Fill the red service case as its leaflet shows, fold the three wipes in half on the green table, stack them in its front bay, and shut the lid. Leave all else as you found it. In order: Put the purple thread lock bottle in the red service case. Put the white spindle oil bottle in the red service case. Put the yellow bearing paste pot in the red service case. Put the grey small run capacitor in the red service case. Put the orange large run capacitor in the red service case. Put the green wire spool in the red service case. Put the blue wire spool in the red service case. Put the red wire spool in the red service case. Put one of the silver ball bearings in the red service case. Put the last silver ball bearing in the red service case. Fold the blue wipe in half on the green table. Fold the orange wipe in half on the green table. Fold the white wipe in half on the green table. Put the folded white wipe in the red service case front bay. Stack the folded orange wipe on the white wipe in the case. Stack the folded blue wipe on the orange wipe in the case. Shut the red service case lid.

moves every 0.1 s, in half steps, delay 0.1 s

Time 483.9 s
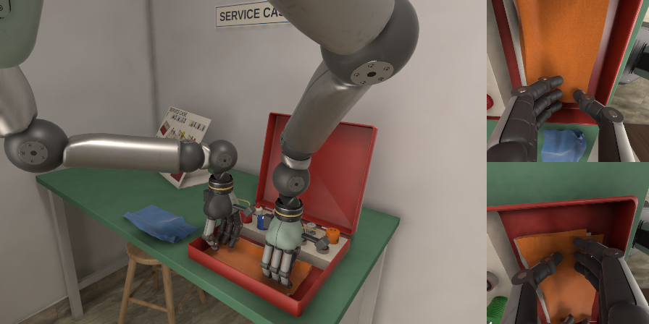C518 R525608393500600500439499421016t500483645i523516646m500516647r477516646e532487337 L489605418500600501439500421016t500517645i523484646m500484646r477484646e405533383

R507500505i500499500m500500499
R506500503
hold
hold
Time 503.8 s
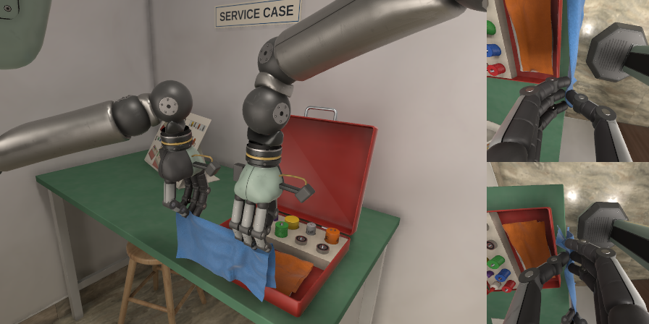C518 R508570368498600499440498420000t500494643i523505645m500511646r477506645e549469318 L472570395507599510441512421000t500506643i523494645m500489647r477495645e380537375

hold
hold
hold
hold
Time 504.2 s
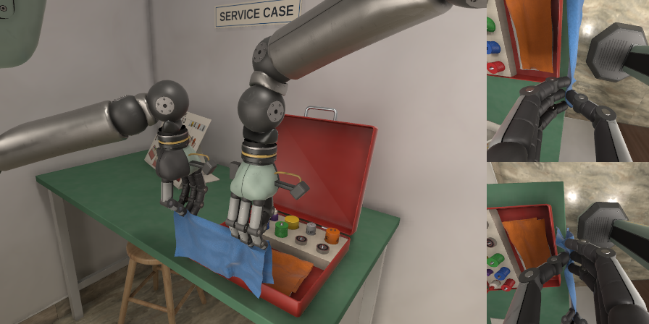C518 R506569370499600498440498420000t500494643i523505645m500511646r477506645e549469318 L470570396508599510441513421000t500506643i523494645m500489647r477495645e380537375

hold
hold
hold
hold
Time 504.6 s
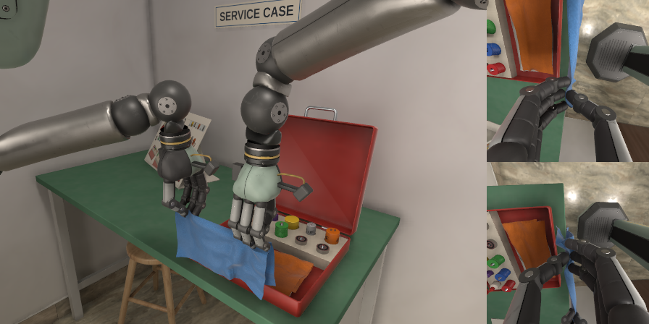C518 R507570369498600499440498420000t500494643i523505645m500511646r477506645e550469318 L471570396508599510441512421000t500506643i523494645m500489647r477495645e381537375

hold
hold
hold
R497502497 L497502497
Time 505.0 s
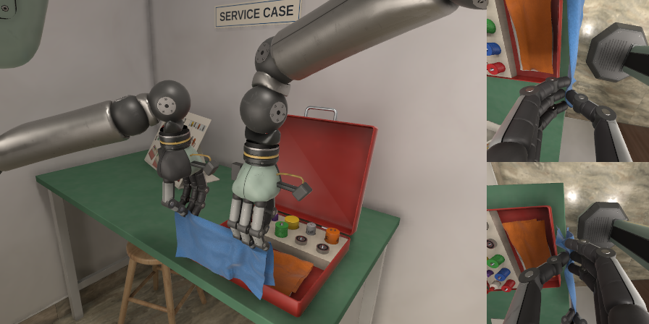C518 R507570369498600499440498420000t500494643i523505645m500511646r477506645e550469318 L471570396508599510441512421000t500506643i523494645m500489647r477495645e380537375

R495508494 L495508494
R492516488501502499500 L492516491499502501500
R489522485 L492524488
R492528488 L493528490499500501500
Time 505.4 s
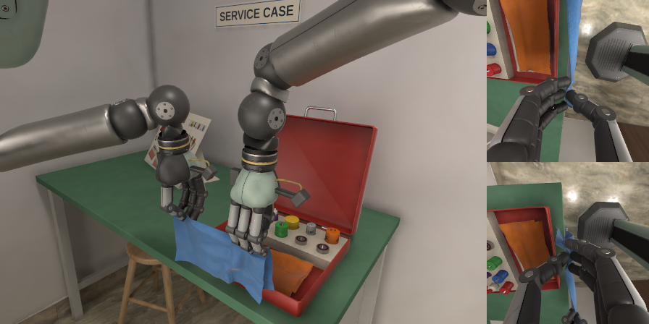C518 R506573367499600499439499420000t500494643i523505645m500511646r477506645e549472317 L470574394507599509440511421000t500506643i523494645m500489647r477495645e379537375

R496530493 L495530494497500503500
R499532499500500497500 L500532500494500503500
R501532504 L504532504496500501500
R508530512 L508532512497500503500
